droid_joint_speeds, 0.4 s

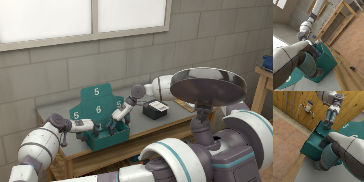R joints 126 38 -102 95 116 -47 -46, 749 -17 842, 6 4 -100, 1 100 4, 55, tips 21 20 153, 30 96 155, 6 95 155. L joints 95 61 -64 102 128 -50 -82, 728 169 883, 31 -42 -85, 14 91 -39, 35, tips 22 -30 153, 30 -85 155, 6 -85 154. Torso joints 328. Base. Camera -423 693 1784, 73 -51 -45, -55 -83 5

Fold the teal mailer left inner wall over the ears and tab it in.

[0.00, 0.00, 0.00, 0.00, 0.00, 0.00, 0.00, 0.50, 0.000, 0.000, 0.000, 0.000, 0.000, 0.000, 0.000, 0.000, 0.000, 0.37, -0.03, -0.38, 0.16, -0.74, -0.01, 0.77, 0.71, 0.000, 0.000, 0.000, 0.000, 0.000, 0.000, 0.000, 0.000, 0.000, -0.002, 0.000, 0.000, 0.000]
